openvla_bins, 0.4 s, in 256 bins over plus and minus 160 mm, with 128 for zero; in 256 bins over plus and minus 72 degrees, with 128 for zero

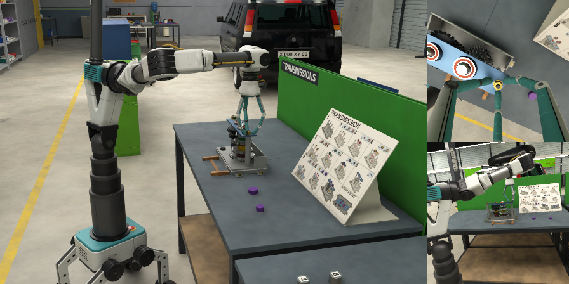R 137 -42 1680, 0 95 32, 18 31 -93, 26, tips 0 -20 200, 17 10 199, -16 10 200. Base. Camera 665, 0 -95 -32

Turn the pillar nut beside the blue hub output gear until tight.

128 128 128 128 56 104 21 128 133 128 125 126 128 132 126 128 128 128 128
